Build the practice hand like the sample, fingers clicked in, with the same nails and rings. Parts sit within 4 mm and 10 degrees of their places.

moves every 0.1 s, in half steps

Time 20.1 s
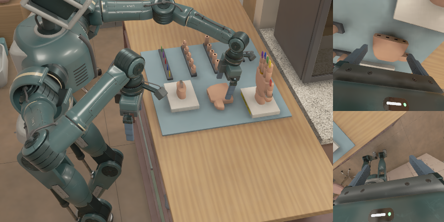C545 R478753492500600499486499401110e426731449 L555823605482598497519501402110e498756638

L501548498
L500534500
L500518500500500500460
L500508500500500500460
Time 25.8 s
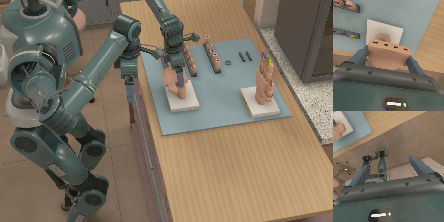C545 R474754530500600499502499400110e430731479 L511800597513599503520501402098e469732661

hold
L499498502500500496500
L499496502501500491500
L500492504505500477500
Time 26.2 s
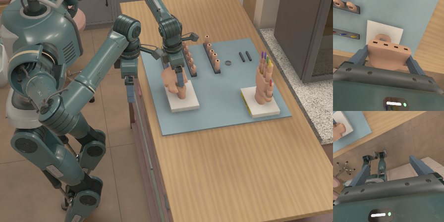C545 R474753530500600499502499400110e430731479 L511800597516599504520500402098e469731661

L500486507508500460500
L503480511513500445500
L504474509516500432500
L502472508515500427500e471442456
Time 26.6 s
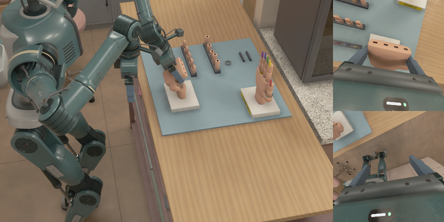C545 R474753530500600499502499400110e430731479 L511796599553584512520501402098e465721660

L502470508516500425500
L499470509516500425500
L498472511515500427500e499514441
L496482510513500437500e518548459
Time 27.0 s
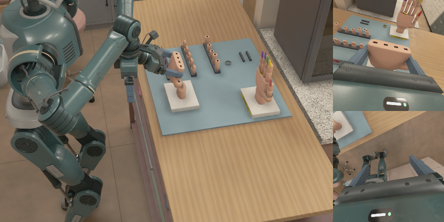C545 R474753530500600499502499400110e430731479 L511790602589542518520502402098e461716647

L497496505509500451500e526562474
L498510503506500468500e522556480
L499518502502498485500e516544489
L500520500501498494500e513532498
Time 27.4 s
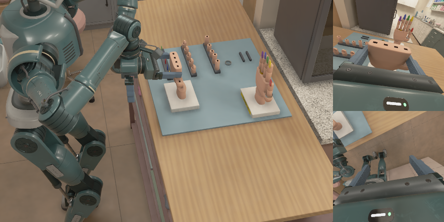C545 R474753530500600499502499400110e430731479 L511792602596518520520501402098e466728643

L500514500e510524504
L500506500
hold
L500500500
hold
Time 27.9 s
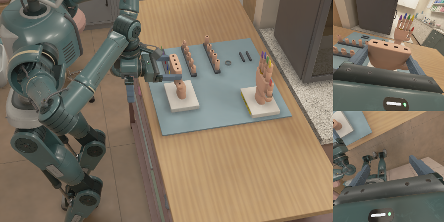C545 R474753530500600499502499400110e430731479 L511794602597517520520501402098e467731643

hold
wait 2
L511500505497502498500
L524500508496504495500
L527504510
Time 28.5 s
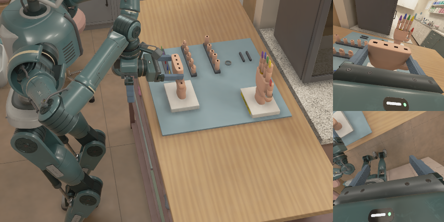C545 R474753530500600499502499400110e430731479 L513794603597516518519499402098e467731645

L522508506e508516517
L512512503e509524515
L503516502e507524507
L499518502e506522501
